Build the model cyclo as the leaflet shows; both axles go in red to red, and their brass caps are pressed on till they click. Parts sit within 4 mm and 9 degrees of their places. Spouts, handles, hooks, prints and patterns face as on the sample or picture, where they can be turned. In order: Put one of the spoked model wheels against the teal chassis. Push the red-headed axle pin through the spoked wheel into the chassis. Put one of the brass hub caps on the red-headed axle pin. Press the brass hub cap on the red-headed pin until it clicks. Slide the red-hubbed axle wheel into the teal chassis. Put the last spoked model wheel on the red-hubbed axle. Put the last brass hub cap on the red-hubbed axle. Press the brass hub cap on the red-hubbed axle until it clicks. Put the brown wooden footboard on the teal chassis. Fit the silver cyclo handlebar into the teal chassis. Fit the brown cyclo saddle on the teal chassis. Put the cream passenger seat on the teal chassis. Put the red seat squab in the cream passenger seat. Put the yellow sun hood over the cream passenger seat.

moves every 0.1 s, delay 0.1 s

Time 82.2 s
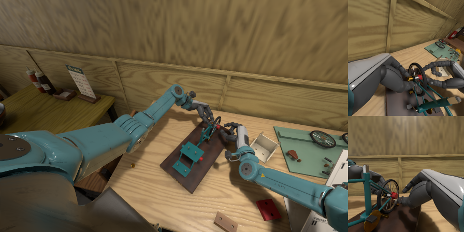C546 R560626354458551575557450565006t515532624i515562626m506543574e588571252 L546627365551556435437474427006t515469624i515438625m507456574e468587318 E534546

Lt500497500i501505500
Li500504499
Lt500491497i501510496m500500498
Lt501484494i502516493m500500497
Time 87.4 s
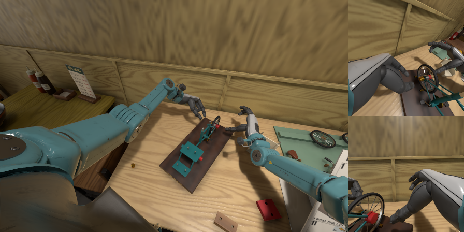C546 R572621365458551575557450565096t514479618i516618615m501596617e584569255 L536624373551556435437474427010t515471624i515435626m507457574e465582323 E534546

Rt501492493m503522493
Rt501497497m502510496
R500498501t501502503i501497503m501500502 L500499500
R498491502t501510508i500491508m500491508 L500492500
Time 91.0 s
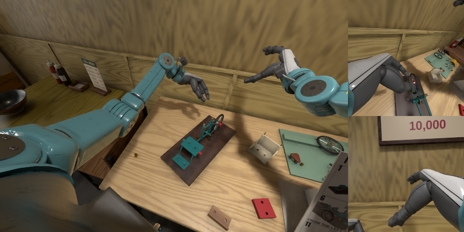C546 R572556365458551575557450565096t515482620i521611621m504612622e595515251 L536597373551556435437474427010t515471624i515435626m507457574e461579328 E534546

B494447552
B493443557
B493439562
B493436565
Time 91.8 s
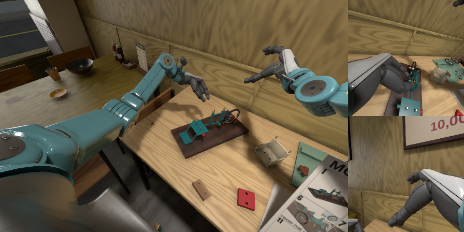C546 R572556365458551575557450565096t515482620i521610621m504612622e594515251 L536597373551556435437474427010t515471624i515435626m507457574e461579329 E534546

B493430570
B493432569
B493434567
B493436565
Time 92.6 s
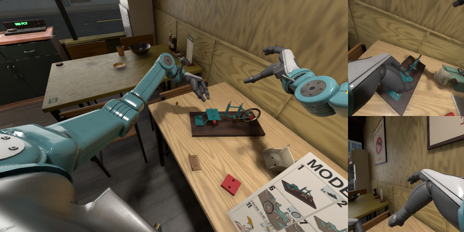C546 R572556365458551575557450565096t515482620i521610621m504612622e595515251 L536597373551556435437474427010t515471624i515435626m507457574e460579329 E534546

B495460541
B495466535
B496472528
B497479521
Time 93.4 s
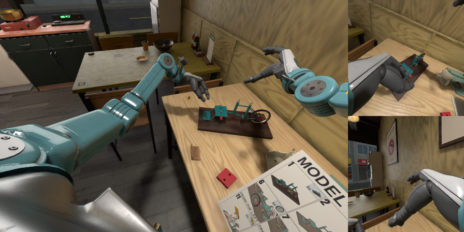C546 R572556365458551575557450565096t515482620i521611621m504612622e596515251 L536597373551556435437474427010t515471624i515435626m507457574e460579326 E534546

hold
hold
E497499
E480496
E453491
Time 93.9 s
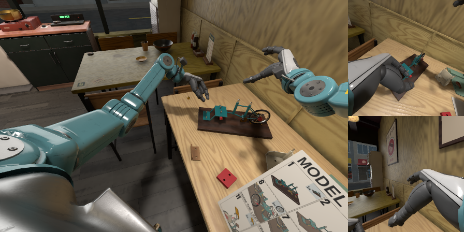C545 R571556366458551575557450566096t515482620i521611621m504612622e596515252 L535597373552556436437474427010t515471624i515435626m507457574e460579325 E534545

E420485
E390479
E367475
E355472
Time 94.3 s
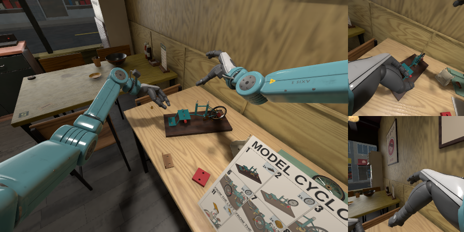C542 R519557380434551556530450581096t515482620i521611621m504612622e582517282 L483598375571556458467474409010t515471624i515435626m507457574e429580304 E513542

E353472
E364474
E384478
E414484
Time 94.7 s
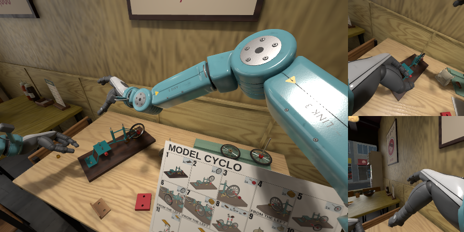C535 R427560360414551506477450584096t515482620i521611621m504612622e536519318 L401601335582556507526474407010t515471624i515435626m507457574e399583245 E478535

E449490
hold
hold
hold
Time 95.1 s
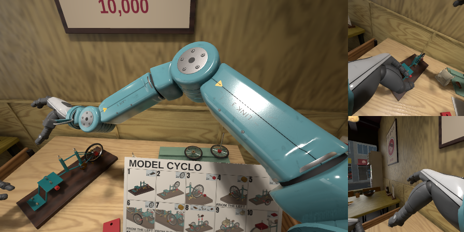C532 R399561339415551486458450576096t515482620i521611621m504612622e514520323 L379602308578556526547474416010t515471624i515435626m507457574e398584220 E464532

hold
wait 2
R510500500498503501500
R521499501496506502500
R534498502494509504500
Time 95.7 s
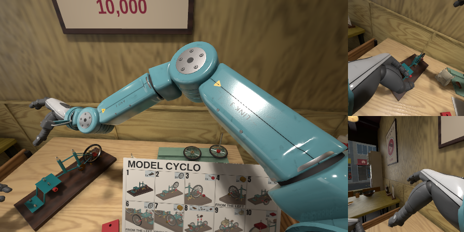C532 R400561338414550487459451577096t515482620i521611621m504612622e515519323 L378602307578556526547474416010t515471624i515435626m507457574e398584220 E464532

R544499502492513505500
R550501503491515505500
R551501504491515505500
R551503504490515505500
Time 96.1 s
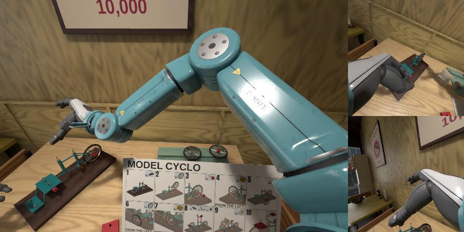C532 R417560340410543497477458588096t515482620i521611621m504612622e526514326 L378602307578556527547474416010t515471624i515435626m507457574e398584220 E464532

R550504505489516504500
R549505506489516504500
R548506506490516503500
R547508507490516503500
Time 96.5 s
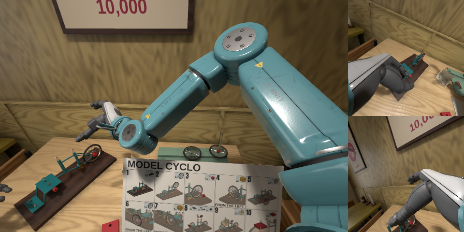C532 R438561342408538512501471596096t515482620i521611621m504612622e538513329 L378602307578556527547474416010t515471624i515435626m507457574e398584220 E464532

R547508508490517503500
R546510509489517502500
R546511509489516501500
R545512510489516501500
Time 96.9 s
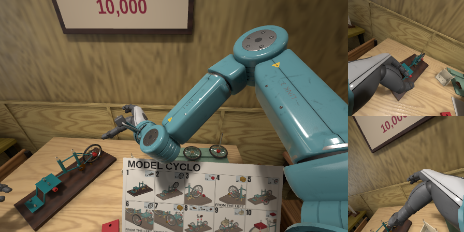C532 R458565346412537528525486596096t515482620i521611621m504612622e549514331 L378602307578556527547474416010t515471624i515435626m507457574e398584220 E464532

R545513510490517501500
R544515511490517500500
R543516512490517500500
R542516512490517500500
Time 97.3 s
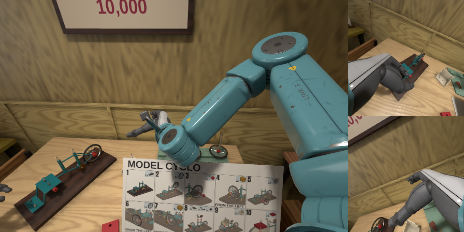C532 R478571351420542543547500588096t515482620i521611621m504612622e560517332 L378602307578556527547474416010t515471624i515435626m507457574e398584220 E464532

R542518512490517499500
R542519514491517498500
R541521514491517498500
R540522515491517497500e521518498
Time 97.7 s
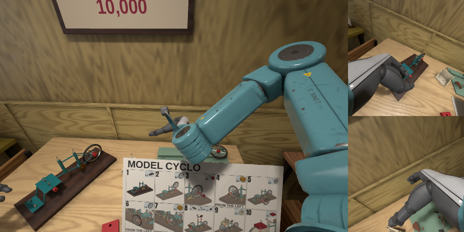C532 R496578357432550555567511573096t515482620i521611621m504612622e570521331 L378602307578556527547474416010t515471624i515435626m507457574e398584220 E464532

R540523515491518497500e520519498
R540525516492518496500e517517498
R539526517493517496500e516520498
R538527517493518496500e513518499
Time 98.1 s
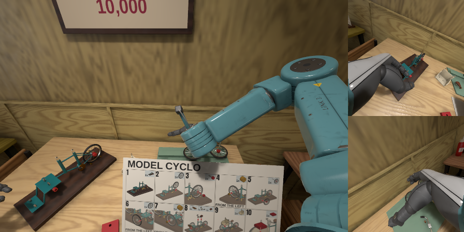C532 R514588364450560563584516552096t515482620i521611621m504612622e579527330 L378601307578556527547474416010t515471624i515435626m507457574e397584220 E464532

R539528518494518496500
R537530518495518495500e505516500
R536532519495518494500e500518502
R536533519496518494500
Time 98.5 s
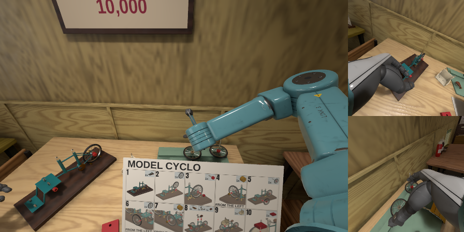C532 R531601372471568567595514527096t515482620i521611621m504612622e583535330 L378602307578556527547474416010t515471624i515435626m507457574e398584220 E464532

R535534519497518494500
R534535520499518495500
R534536520499518494500e485521506
R532535519500518494500e483524506
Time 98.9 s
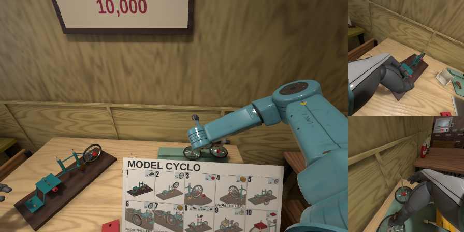C532 R548616380495572569600507500096t515482620i521611621m504612622e580542332 L378602307578556527547474416010t515471624i515435626m507457574e398584220 E464532

R528533518501516495500
R520526514501512496500
R513516509501508497500
R507508504
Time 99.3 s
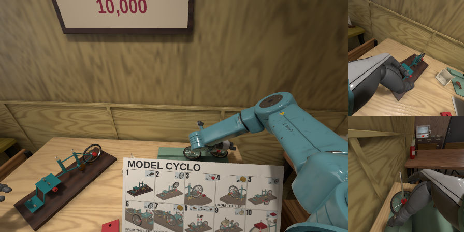C532 R560629387517572568597499477096t515482620i521611621m504612622e572551334 L378602307578556526547474416010t515471624i515435626m507457574e398584220 E464532

hold
hold
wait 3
R499499500
hold
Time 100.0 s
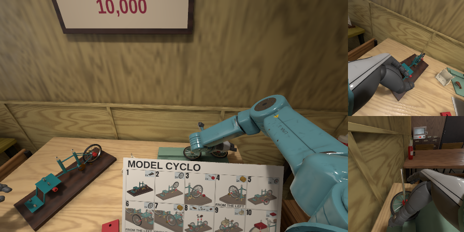C532 R562632388520571568596498474096t515482620i521611621m504612622e571552334 L378602307578556527547474416010t515471624i515435626m507457574e398584220 E464532

hold
hold
R500507500500501500500
R500514500
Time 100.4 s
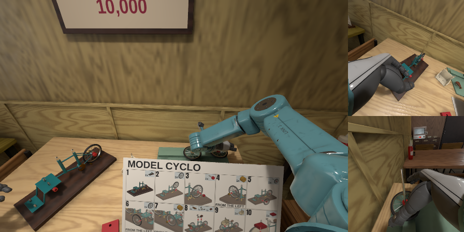C532 R562631388520571568596498474096t515482620i521611621m504612622e571552334 L378602307578556527547474416010t515471624i515435626m507457574e398584220 E464532

R500520501
R501522501
R501519501
R500515501
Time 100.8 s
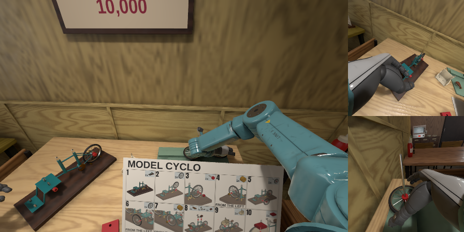C532 R562640389520571567596498473096t515482620i521611621m504612622e567557334 L378602307578556526547474416010t515471624i515435626m507457574e398584220 E464532

R500508500
R500503499
hold
Rt500503502i500498502m500497502
Rt500508504i500493504m500491503
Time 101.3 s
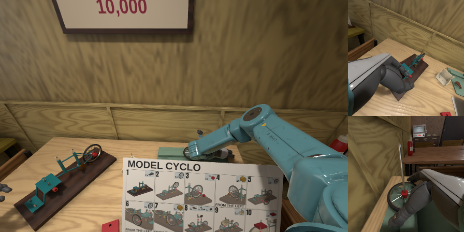C532 R562643389520571567596498473096t515482620i521611621m504612622e565560334 L378602307578556527547474416010t515471624i515435626m507457574e397584220 E464532

Rt500512504i500487504m500487503
Rt500514502i500486502m500488501
Rt500502501i501500500m500499500
Rt500507502i500499501m500501500
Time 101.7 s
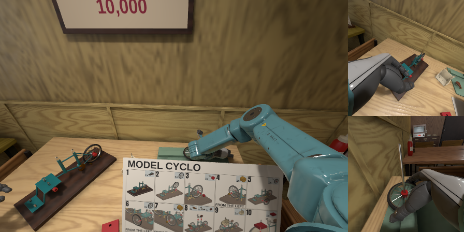C532 R562643389520571567596498473095t515491623i521602625m504600625e565560334 L378602307578556527547474416010t515471624i515435626m507457574e398584220 E464532

Rt500514503i499494503m500499501
Rt500519504i499487504m500496501
R500500500t500520503i499482504m500493500
R500495501i499480505m500493500
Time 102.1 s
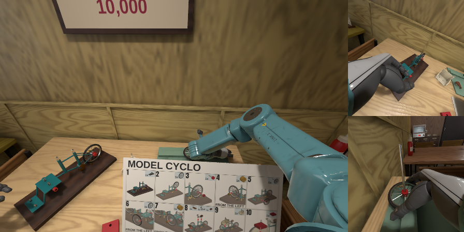C532 R562643389520571568596498473094t516494625i522607624m504599626e565559334 L378602307578556527547474416010t515471624i515435626m507457574e398584220 E464532

R500488501t500517503m500495500
R500481500i498482504
R499479499
R499481500t502520503i498484503m500499500
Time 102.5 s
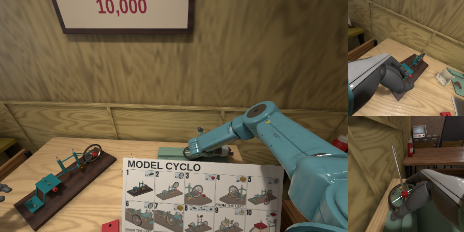C532 R562638389520571567596498473092t514492624i522603625m504595626e568556334 L378602307578556526547474416010t515471624i515435626m507457574e398584220 E464532

R499485500
R500491500
hold
hold
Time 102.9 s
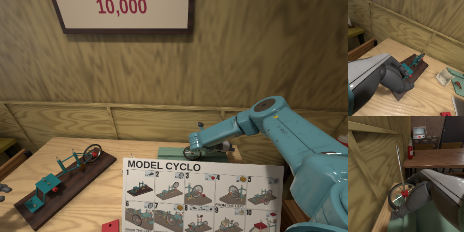C532 R562632389520571567596498473090t515495625i521603625m504595626e571553334 L378602307578556527547474416010t515471624i515435626m507457574e398584220 E464532

hold
Lt500502501i500496500m499500501
Lt499517503i500479500m499497511
Lt499540498i500461495m497473535
